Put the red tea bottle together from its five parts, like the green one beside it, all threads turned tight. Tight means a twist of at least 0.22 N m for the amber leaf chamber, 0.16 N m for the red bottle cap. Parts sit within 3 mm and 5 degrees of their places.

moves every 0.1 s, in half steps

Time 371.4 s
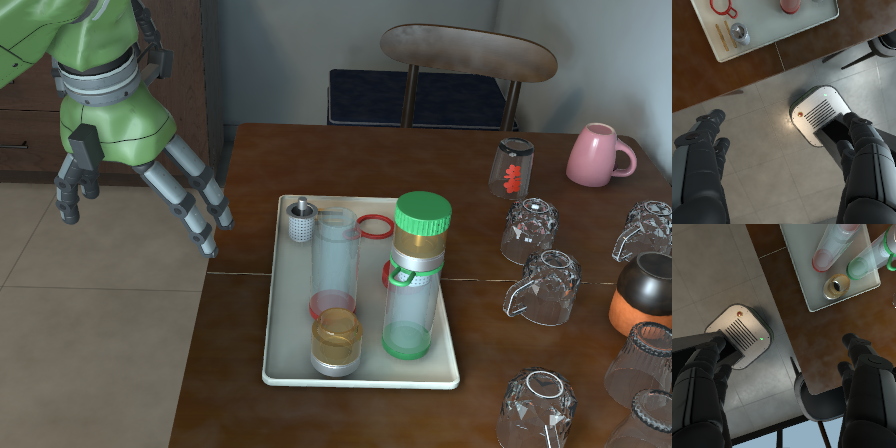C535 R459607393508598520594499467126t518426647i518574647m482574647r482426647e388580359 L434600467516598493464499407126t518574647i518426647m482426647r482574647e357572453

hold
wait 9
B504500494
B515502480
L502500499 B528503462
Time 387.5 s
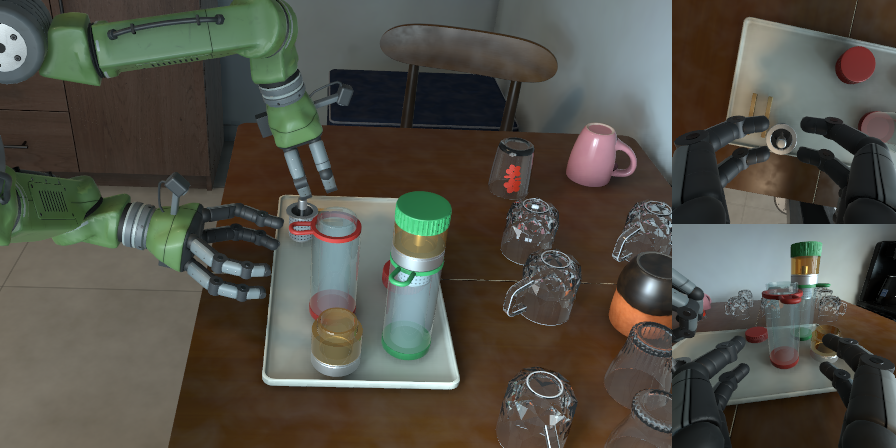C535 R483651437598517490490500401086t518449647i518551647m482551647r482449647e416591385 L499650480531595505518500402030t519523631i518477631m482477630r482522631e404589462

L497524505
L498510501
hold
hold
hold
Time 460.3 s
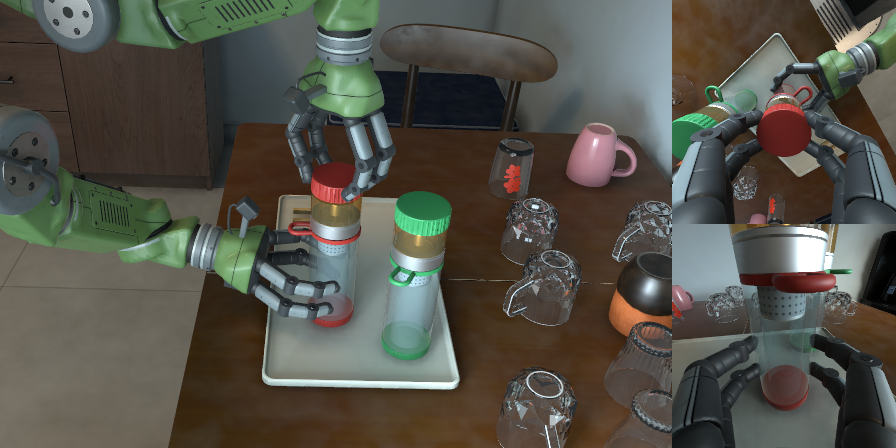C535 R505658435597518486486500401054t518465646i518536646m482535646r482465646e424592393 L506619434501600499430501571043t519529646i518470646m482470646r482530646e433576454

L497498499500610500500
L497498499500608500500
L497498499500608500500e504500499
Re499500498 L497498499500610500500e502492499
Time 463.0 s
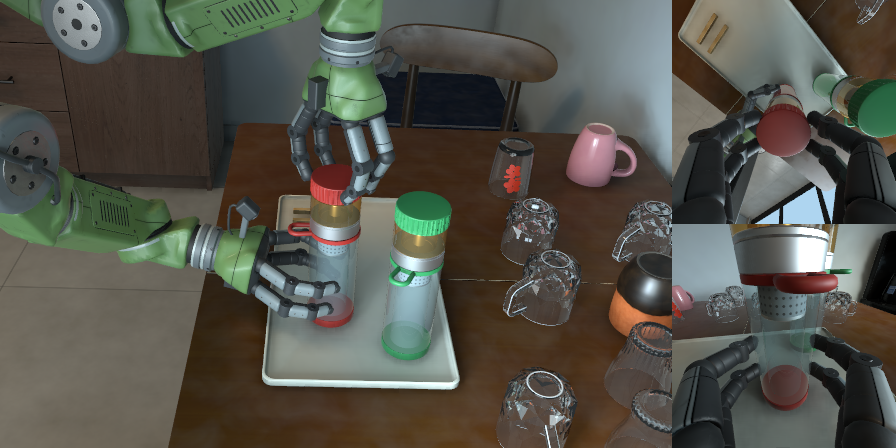C535 R505658435597518487486500401054t518465646i518536646m482535646r482465646e424591393 L506619434499600500573501431052t519534646i518466647m482466646r482534647e435578454

L497500499500406500500i500494500r500504500
L498498501502396499500i500498500m500498500r500501500
L498498501502394499500
L497498499500394500500i500501500
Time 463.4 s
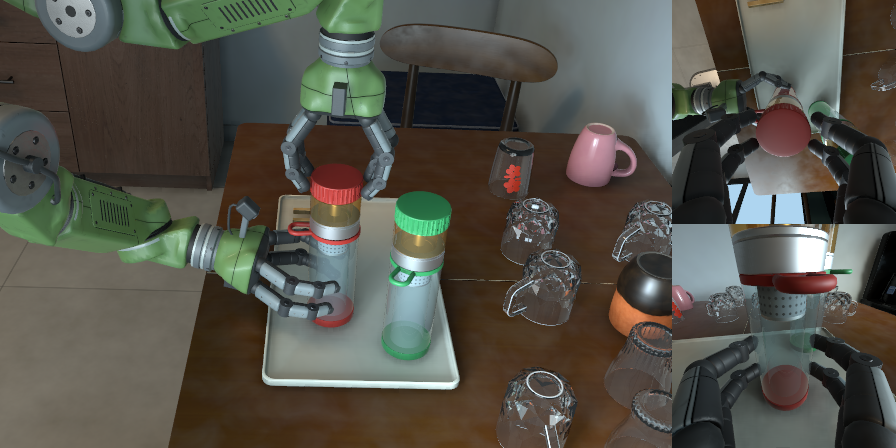C535 R505658435597518487486500401054t518465646i518536646m482536646r482465646e424591393 L506619434499600500600501496060t518537646i518462647m482462646r482538647e434574454

L497498499500394500500
L498498501500394500500
L498498501500394500500
L497500499500394500500
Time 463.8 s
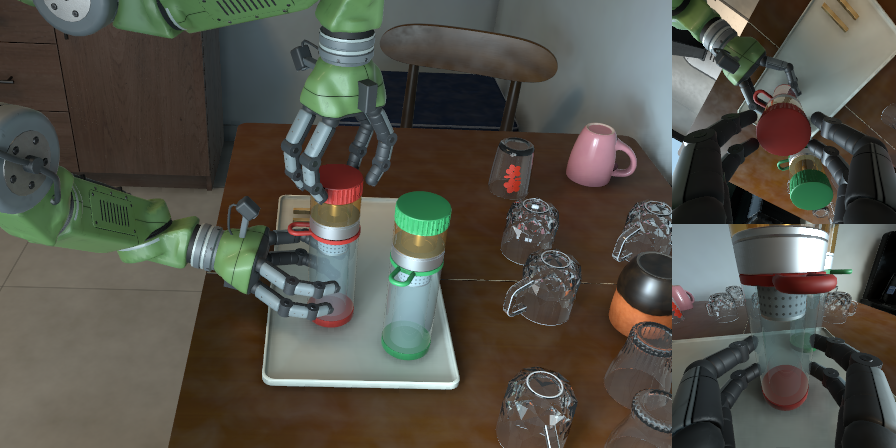C535 R505658435597518487486500401054t518465646i518536646m482536646r482465646e424591393 L506619434499600499574501567059t518537646i518462647m482462646r482538647e433570455

L497498499500394500500
L497498499500394500500e496490501
L497498499500402500500
L497500499500438500500
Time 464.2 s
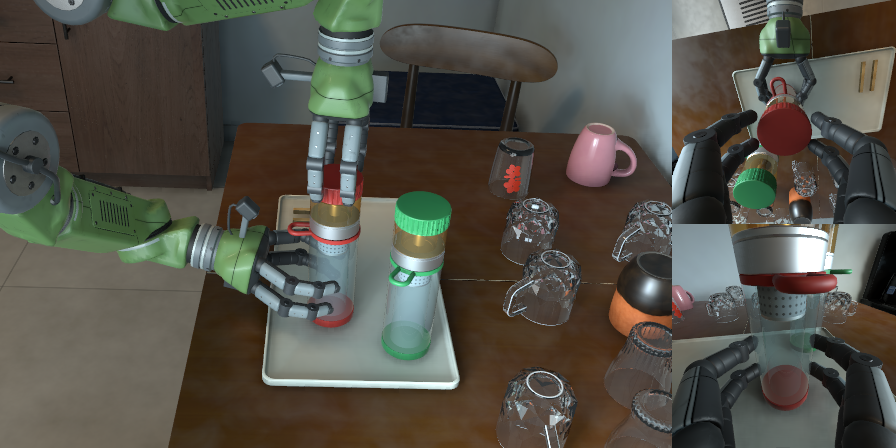C535 R505658435597518487486500401054t518465646i518536646m482536646r482465646e424591393 L506619434500600499508501600059t518537646i518462647m482462646r482538647e432567455

L497498499500476500500
hold
hold
Lt500498500i500503500m500503500r500497500
Lt500496500i500505500m500505500r500495500
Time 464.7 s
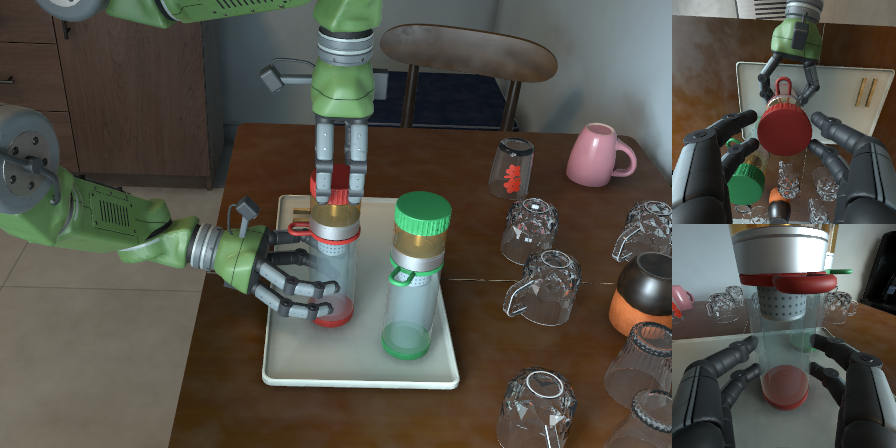C535 R505658435597518487486500401054t518465646i518536646m482536646r482465646e424591393 L506619434500600499497501600059t518537646i518463647m482463646r482537647e432567455

Lt500496500i500505500r500495500
L497498499500508500500t500495500i500505500m500505500r500495500
L497500499500534500500t500496500i500505500m500505500r500495500
L499500498499560498500t500501500i500501500m500505500r500499500
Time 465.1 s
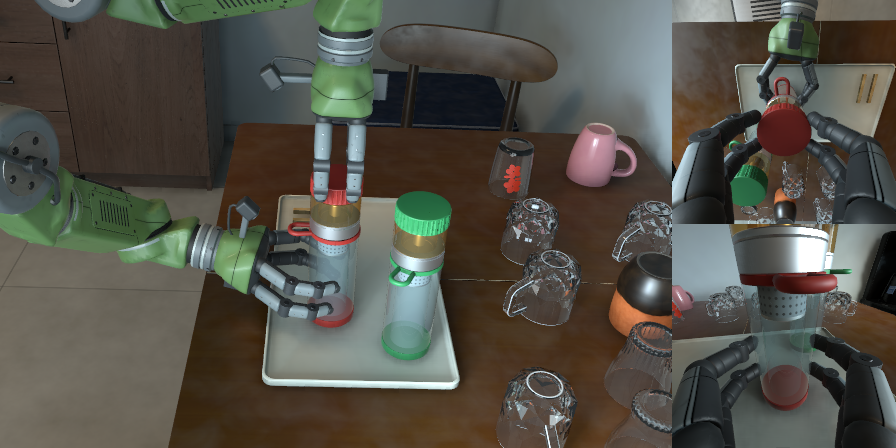C535 R505658435597518487486500401054t518465646i518536646m482535646r482465646e424591393 L506619434500600499502501600050t518533646i518467647m482467646r482533647e432567455

L499500498499574498500t500496500i500507499m500506499r500493499
L498500501500580500500t500487497i500520495m500519495r500480495
L498500501502580499500t500477494i500531489m500530490r500468489
L497498499502580499500t500477492i500533487m500532488r500466487
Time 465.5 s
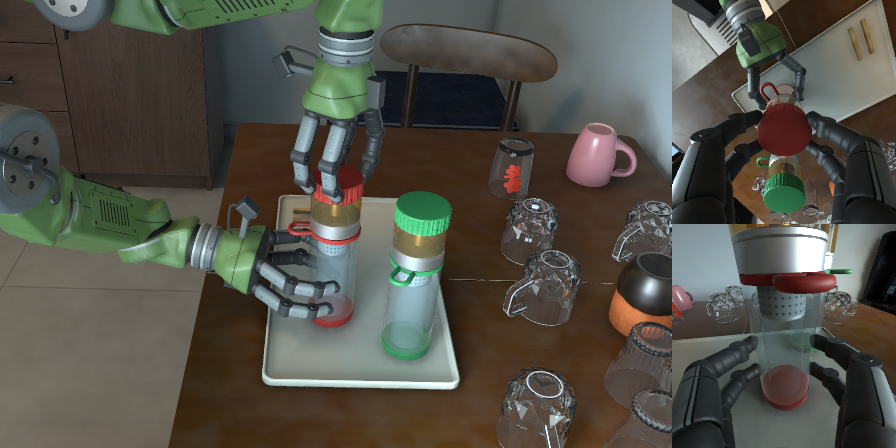C535 R505658435597518486486500401054t518465646i518536646m482536646r482465646e424591393 L506619435499600499559501580046t519531646i518469646m482470646r482531646e433570455

L497498499500580500500i500533488r500468488
L497498499500580500500i500532488
L499498498500580500500t499479493
L499498498500578500500
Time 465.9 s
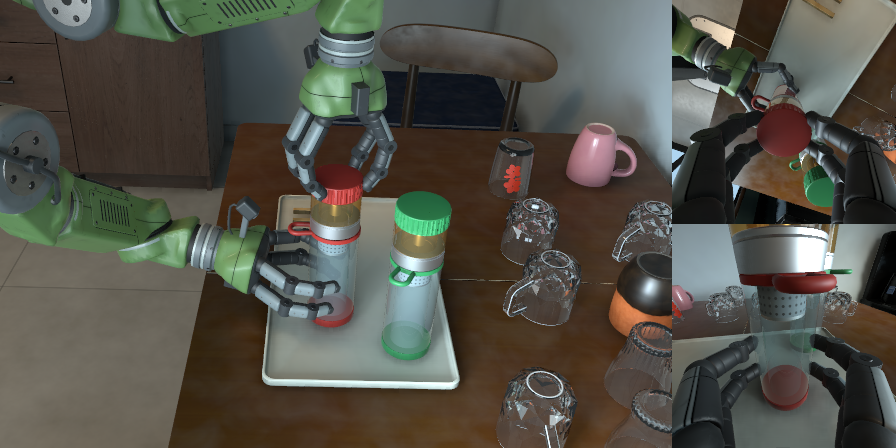C535 R505658435597518486486499401054t518465646i518536646m482535646r482465646e424591393 L506619434499600500594501534044t519530646i518470646m482470646r482530646e433572454

L497498499500560500500
L497498499500542500500
L497498499500534500500
L497498499499534498500
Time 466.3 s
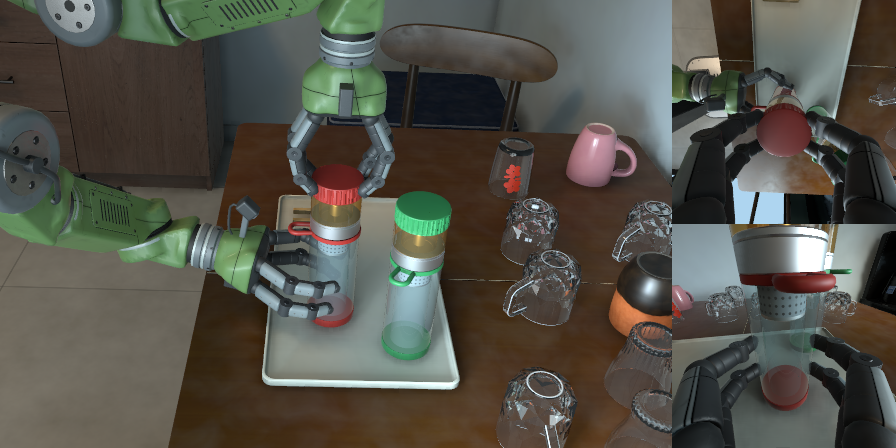C535 R505658435597518486486500401054t518465646i518536646m482535646r482465646e424591393 L506619434498600500600502499044t519530646i518470646m482470646r482530646e434574454

L497498499499532498500
L497498499500532500500
L499498498500534500500
L497498499500534500500
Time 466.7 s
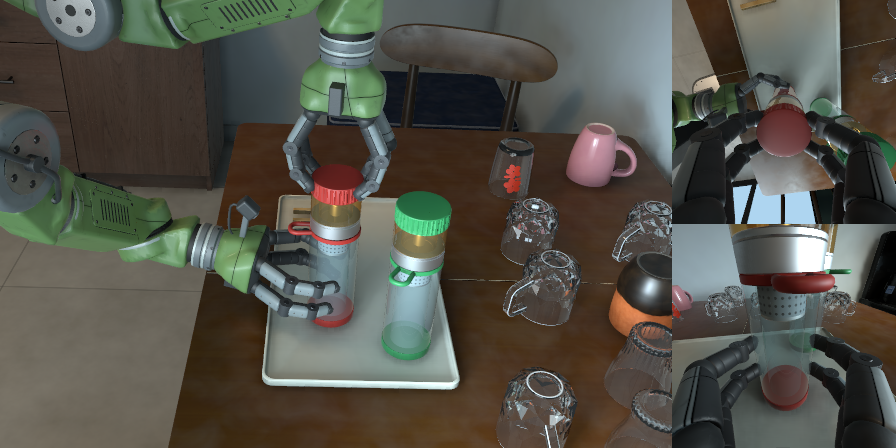C535 R505658435597518486486500401054t518465646i518536646m482535646r482465646e424591393 L506619434499600500597501476044t519530646i518470646m482470646r482530646e434575454

L497498499500534500500
L497498499502532499500
L497498499502526499500
R498498501500498500500i499467488m499469492 L497498499500490500500
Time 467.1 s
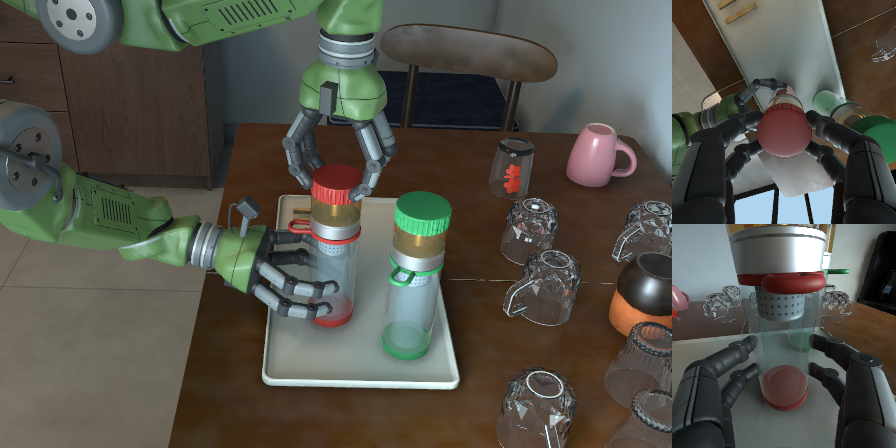C535 R505658434597518484484500401054t519464647i518534646m482534645r482464647e425591394 L506619434499600501590501457044t520530646i518470646m482471646r482530646e434576454

hold
hold
R497498499
R497498499499498498500
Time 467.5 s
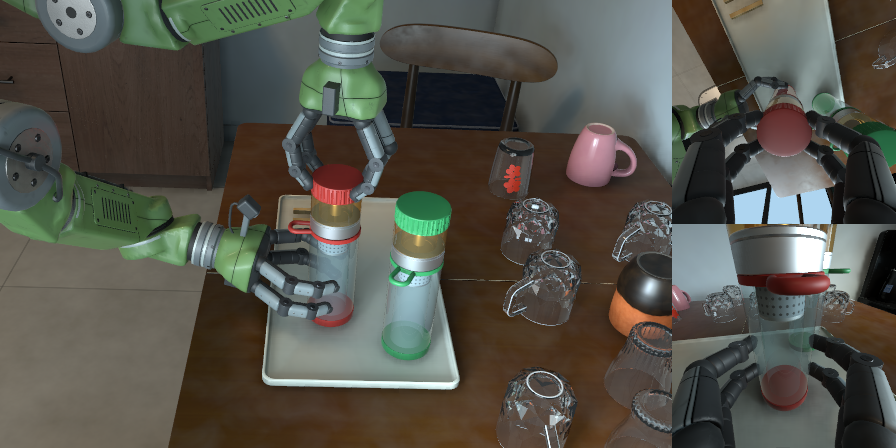C535 R505658435597519485484500401054t518464647i518534646m482534645r482464647e425591393 L506619435499600500594501465044t520530646i518470646m482471646r482530646e434575454

L497498499500508500500
L497498499500516500500
L497498499500518500500
L499498498500512500500
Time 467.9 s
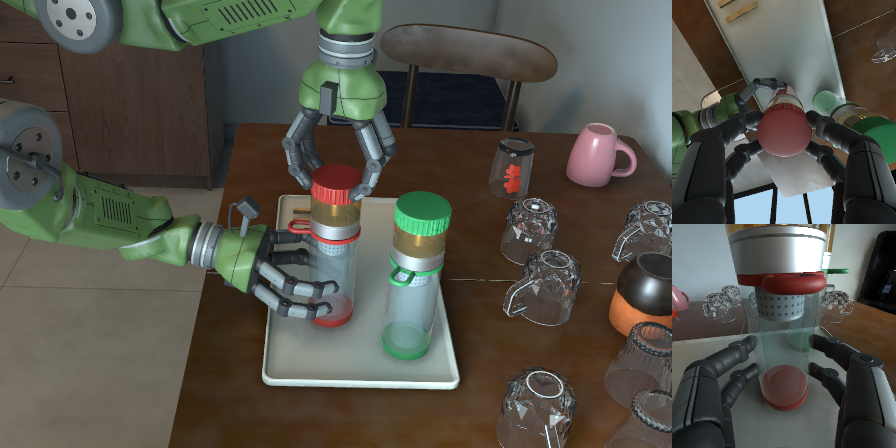C535 R505658434597518484484500401054t518464647i518534645m482534645r482464647e425591394 L506619434499600500592501460044t520530646i518470646m482471646r482530646e434576454

Lt498479493i501533488m501530489r501469489
Li501533488m501530489r501469489
Li501533488m501530489r501469489
Rt500512498i500483496m500484498r500519496 Lt499489497i501517496m501516496r501483496
Rt500501500i500499500m500499500r500501500 Lt501500500i500501500m500501500r500499500
Rt500499500i500501500m500501500r500499500 Lt500501500i500499500m500499500r500501500
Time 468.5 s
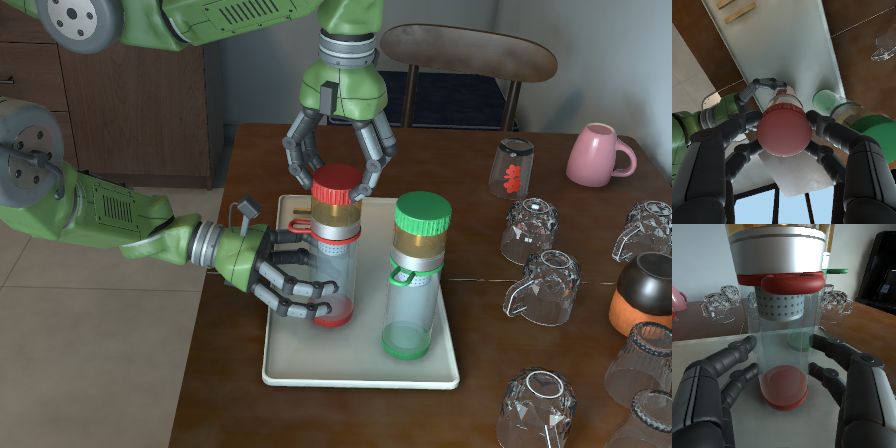C535 R505658434597519483483500401056t518463647i518535645m482535645r482463647e425591394 L506619434499600500591501458046t520530646i518468646m482470646r482531646e434576454

Rt500499500i500501500m500501500r500499500 Lt500502500i500499500m500499500r500501500
Rt500498500i500501500m500501500r500499500 Lt499502500i500499500m500499500r500501500
Rt500498500i500502500m500502500r500498500 Lt499502500i500498500m500498500r500502500
Rt500492500i500509501m500509501r500492500 Lt499507500i500494500m500492500r500507500
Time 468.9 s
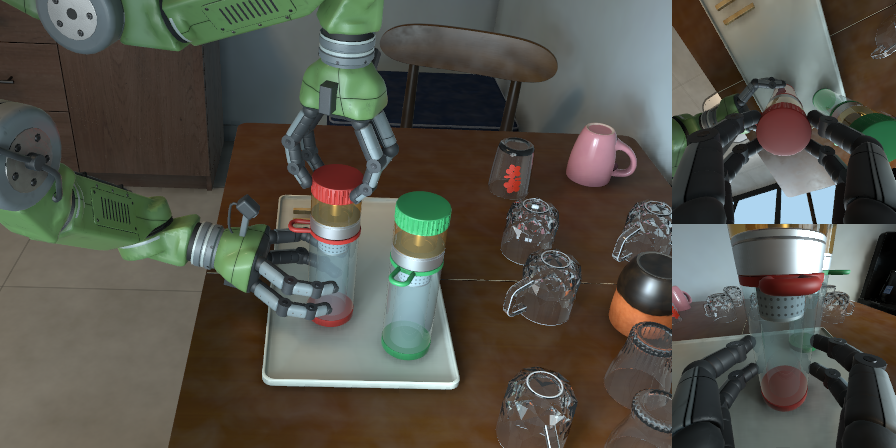C535 R505658435597518485485500401060t518461647i518537645m482537645r482461647e425591394 L506619434499600500590501456051t520533646i518466647m482468646r482533646e434576454

Rt500489500i500514501m500515501r500488500 Lt499507500i500493500m500491500
Ri500511501m500511501r500491500 Lt499504500m500492500
Rt500495499r500495499 Li500498500m500497500
Li500501500m500501500
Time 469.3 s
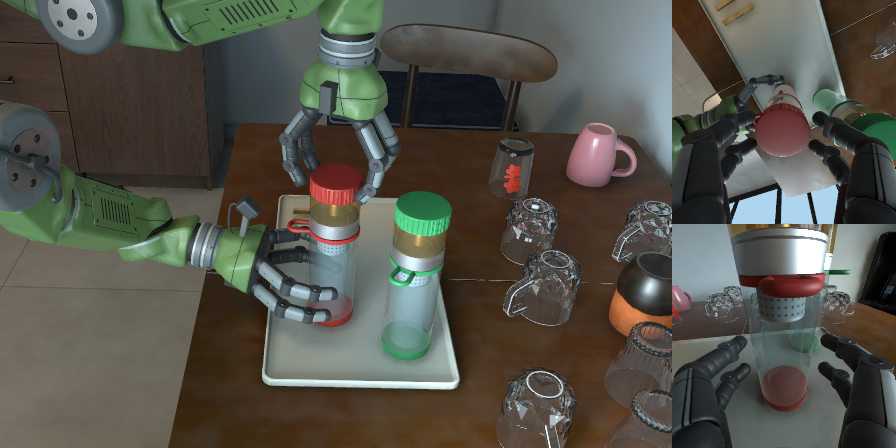C535 R505658435597518485485500401082t518451647i518549647m482549646r482451647e424591393 L506619434499600500590501456063t519539646i518460647m482460646r482539646e435576454

Li500501500
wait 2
L497492499
L498482501
R491498499 L496472501
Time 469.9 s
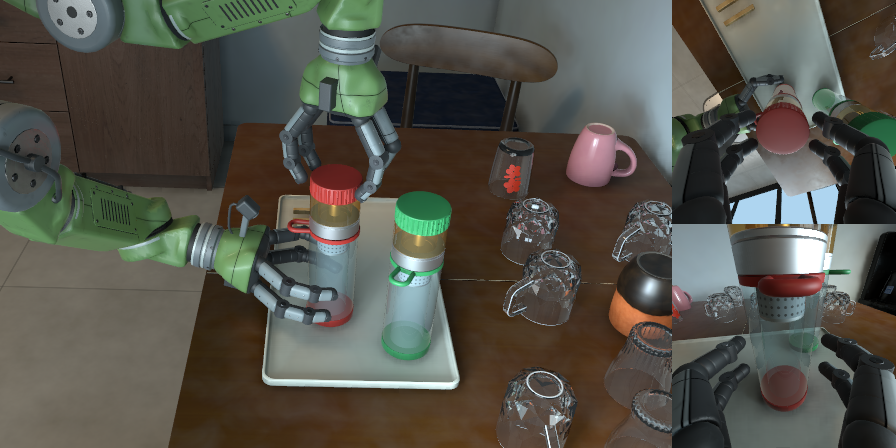C535 R505658434597518485485500401084t518450646i518550647m482550647r482450646e424591393 L506618435499600500590501456062t519539646i518461647m482461646r482539646e435575454

R480494502 L493464504499500498500
R466488504e493502498 L487458512498500492500t500506500i500495500m500494500r500506500e480480509
R452480507 L478458524497500484500t500507500i500493500m500493500r500507500
R439472507 L472460532497500476500i500494500
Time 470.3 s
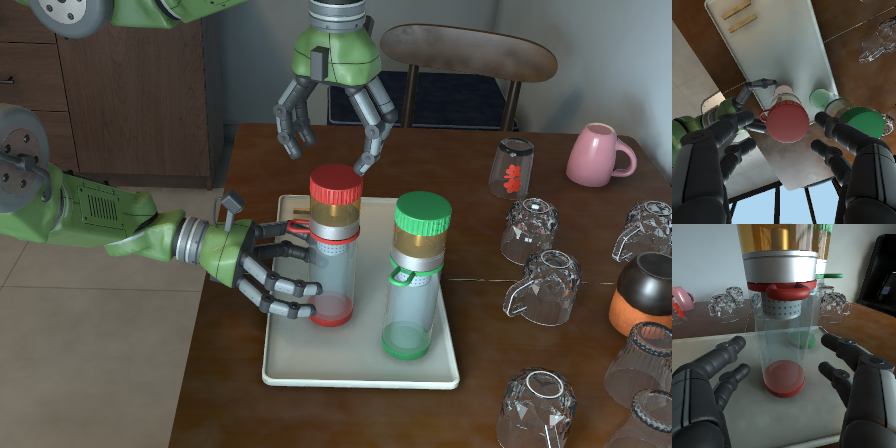C535 R498656435597518485485500401084t518450646i518550647m482550647r482450646e421591391 L504610437505600499590495456070t519543646i518457647m482457646r482543646e430572456

R432466509 L468466533496500474500t500503501
R434464510 L470470532497500478500
R442468508 L474476531498500482500
R456472506 L479484526498500488500
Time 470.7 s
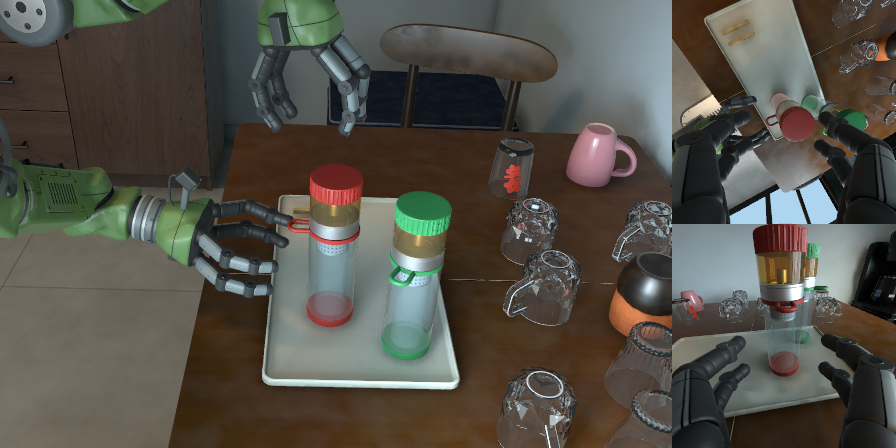C535 R485649437597518486486499401084t518450646i518550647m482550647r482450646e416590386 L498603444522597496587479456076t519546647i518454647m482454646r482546646e417577460

R468478504 L484490522
R480486502 L490494514
R492492500
L497498499500500500500
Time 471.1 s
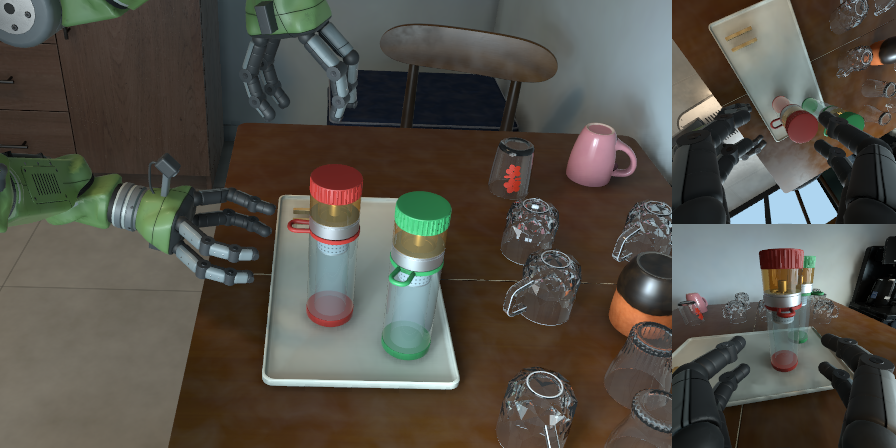C535 R480646438597518486485500401084t518450646i518550647m482550647r482450646e415589385 L496602448524597496587476457076t519546647i518454647m482454646r482546646e414577461

hold
hold
hold
hold
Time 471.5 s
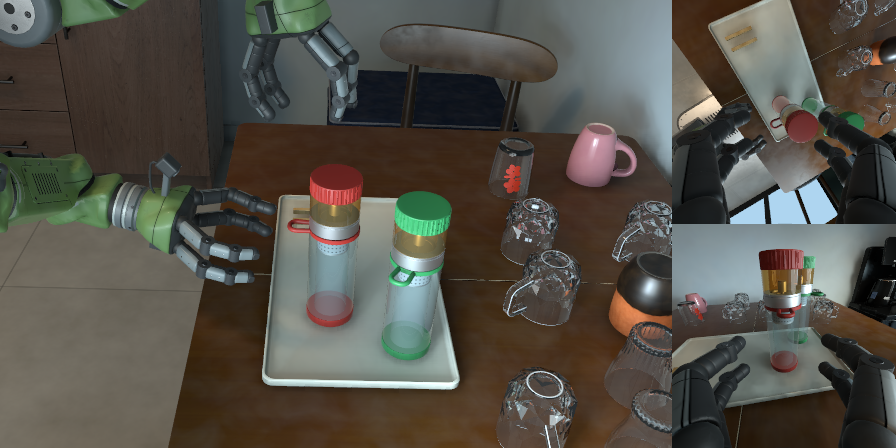C535 R480646438597518485485500401084t518450646i518550647m482550647r482450646e415589385 L496602447524597496587476457076t519546647i518454647m482454646r482546646e414577461

hold
hold
hold
hold
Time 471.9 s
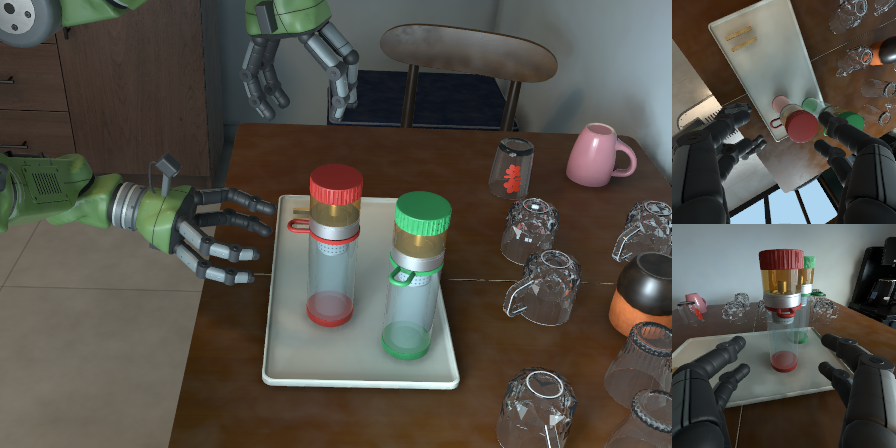C535 R480646438597518485485500401084t518450646i518550647m482550647r482450646e415589385 L496602447524597496587476457076t519546647i518454647m482454646r482546646e414577461

done
